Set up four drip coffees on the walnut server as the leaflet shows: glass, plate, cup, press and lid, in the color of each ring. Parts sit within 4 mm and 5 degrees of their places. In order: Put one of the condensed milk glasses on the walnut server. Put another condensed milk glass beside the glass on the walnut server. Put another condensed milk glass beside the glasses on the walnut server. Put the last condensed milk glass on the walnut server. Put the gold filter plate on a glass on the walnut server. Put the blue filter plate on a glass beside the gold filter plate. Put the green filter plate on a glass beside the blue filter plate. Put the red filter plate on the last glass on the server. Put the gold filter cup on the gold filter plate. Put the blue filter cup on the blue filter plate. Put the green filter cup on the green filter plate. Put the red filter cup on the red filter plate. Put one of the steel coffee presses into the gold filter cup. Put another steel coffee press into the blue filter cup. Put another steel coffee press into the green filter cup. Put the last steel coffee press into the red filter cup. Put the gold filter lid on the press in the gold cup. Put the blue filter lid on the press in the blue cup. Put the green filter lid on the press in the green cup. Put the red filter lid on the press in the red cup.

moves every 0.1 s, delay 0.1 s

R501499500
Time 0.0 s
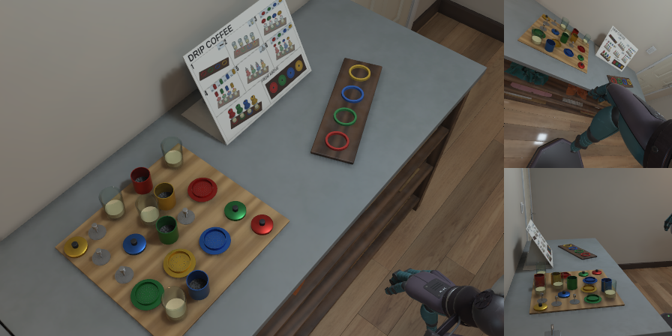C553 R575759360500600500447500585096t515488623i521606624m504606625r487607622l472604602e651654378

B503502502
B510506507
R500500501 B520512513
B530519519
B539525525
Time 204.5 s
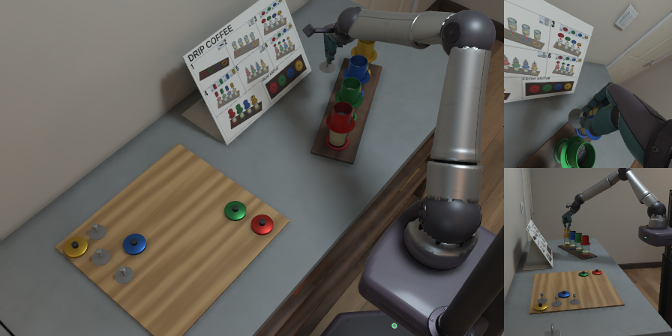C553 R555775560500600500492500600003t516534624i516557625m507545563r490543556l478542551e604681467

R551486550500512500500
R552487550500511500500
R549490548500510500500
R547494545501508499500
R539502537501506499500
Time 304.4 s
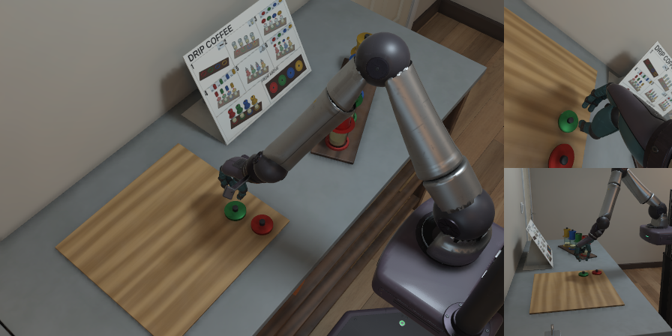C553 R488802460500600501434500575024t515527624i524566626m506566625r490540566l479539560e559678448

R501509500499496500500
R501517500499492500500
R501522500500489501500
R501524500500488501500
R502523500500488501500
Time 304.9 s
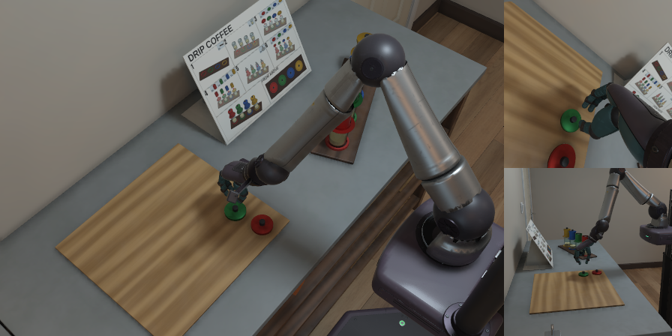C553 R487808460500600500426500567024t515527624i524566626m506566625r490540566l479539560e557683452

R502519500500491500500
R501514500500493500500
R501508500
hold
hold
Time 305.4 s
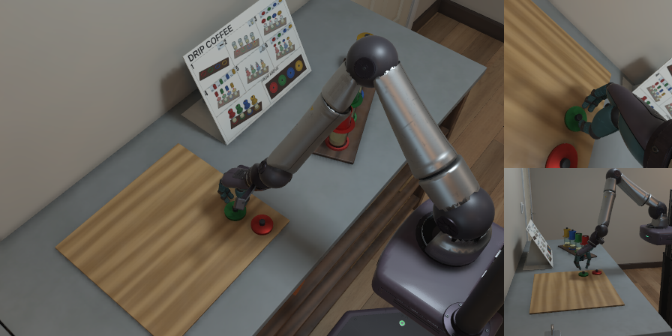C553 R487814460500600500420500560024t515527624i524566626m506566625r490540566l479539560e557687456

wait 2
R501502500
R501506499
R501511499
R502514499
R502513500
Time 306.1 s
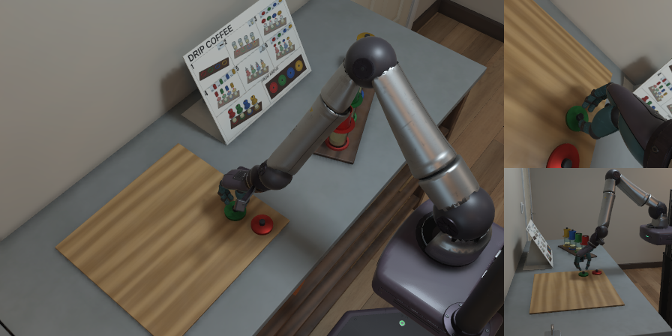C553 R487817460500600500420500560024t515527624i524566626m506566625r490540566l479539560e556690458

R502510500
R501506500
hold
hold
hold
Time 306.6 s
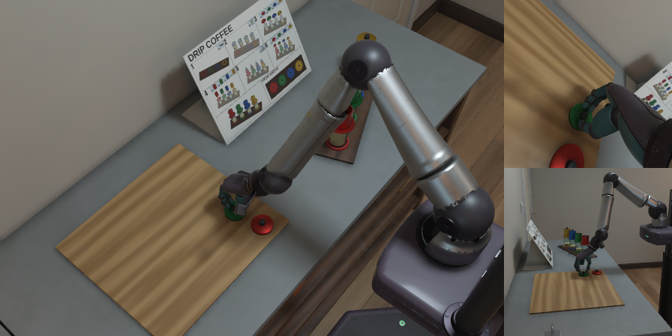C553 R488820460500600500420500560024t515527624i524566626m506566625r490540566l479539560e555693460

hold
Rt500505500i500494500m500496500
R502500500
Ri500494500m500496500
Rt500504500i500494500m500496500
R501500500t500504500i500494500m500496500
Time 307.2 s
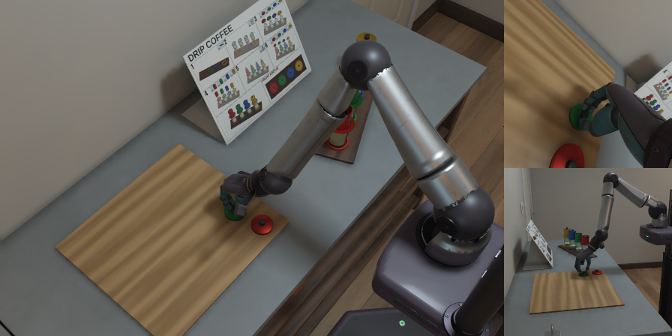C553 R488820460500600500420500560014t515532624i524560626m506562625r490540566l479539560e555693460

Rt500504500i500494500m500496500
Rt500499500i499499499m500495500
Ri499500499
Rt500503499i499496499m501500500
Rt501509498i499494499m500500499r500500499l500500499
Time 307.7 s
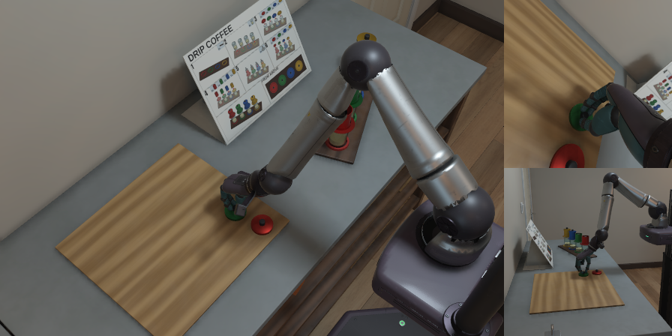C553 R488820460500600500420500560010t515532625i524557626m506557625r490540566l479539560e555693460

Rt501512497i499493498m500499498r500500497l500500497
Ri499494498m500497498l501500497
Rm500497499r500500497
Rr500500497l501501497
hold
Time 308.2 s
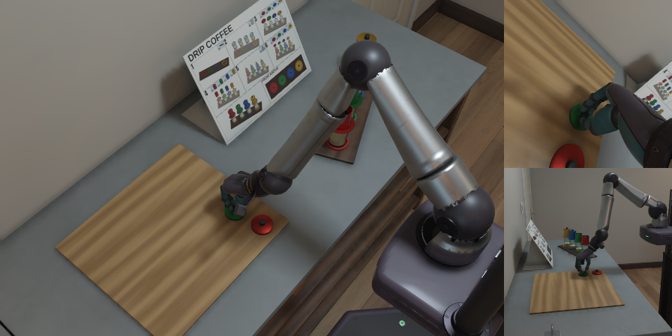C553 R488820460500600500420500560008t515534625i524556626m506558625r490540562l479539556e555693460

Rr500500497l500500498
Rr500500497l500500498
hold
hold
R501494500r499501499l500501499
R503487501
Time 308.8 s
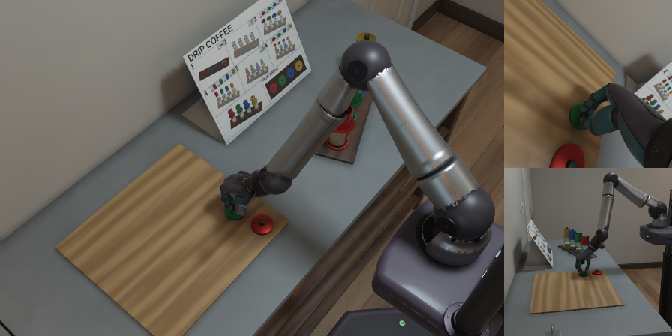C553 R488820460500600500420500560008t515534625i524556626m506558625r491540558l479540553e555693460

R509475507500502500500
R517465516500504500500r500501499l500501499
R528460528500507500500
R538460537500510500500
R545462544500513500500t502509497r500502499e538464486
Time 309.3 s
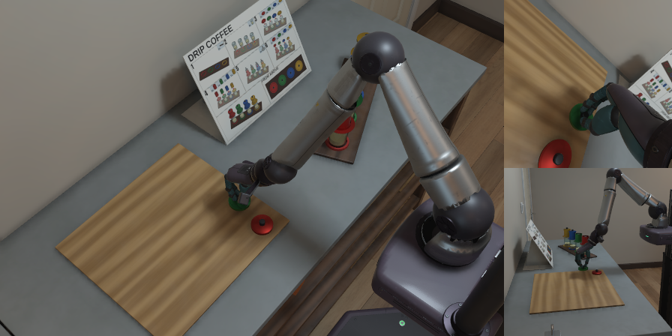C553 R492811464500600500422500563008t514534624i524556626m506558625r490541557l478541552e561684457

R548466548500515500500e536467485
R550469549499517500500e532471483
R551471550499519500500e528475482
R551472550500521500500e524478481
R551473551500522500500e520481481
